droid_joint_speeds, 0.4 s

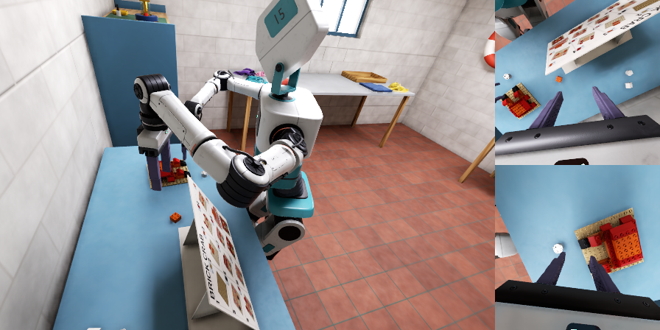R joints 92 26 -100 103 -91 81 -10, 429 -78 856, 1 0 -100, 100 -7 1, 60. L joints 120 63 -95 101 -72 108 -140, 418 339 1075, 0 0 -100, 0 100 0, 74. Torso joints 332. Base. Camera 201 873 1533, -4 -81 -58, -99 -4 12

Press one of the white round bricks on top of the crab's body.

[-0.13, 0.06, -0.11, 0.49, -0.25, -0.11, 0.75, 0.53, 0.00, 0.00, 0.00, 0.00, 0.00, 0.00, 0.00, 0.42, 0.000, 0.000, 0.000, 0.000]
